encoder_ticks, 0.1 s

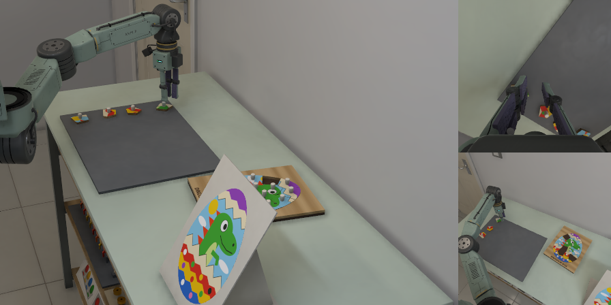R joints -66 100 87 55 -97 -99 60, 748 399 905, 0 -1 -100, -78 -63 1, 27. Torso joints 610. Base. Camera 126 -1505 1766, 35 81 -47, 92 -39 2
1301,3187,3033,2679,945,923,2735,27,610,0,0,2048

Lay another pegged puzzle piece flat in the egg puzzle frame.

1349,3179,3038,2538,976,920,2872,27,610,0,0,2048
